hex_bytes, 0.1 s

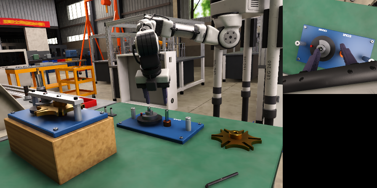R 43 186 722, 11 90 43, 97 -1 -24, 54. Base. Camera 1091, -2 22 98, 100 7 0

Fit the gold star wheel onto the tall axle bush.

7C88867C58BE80068482E800800800
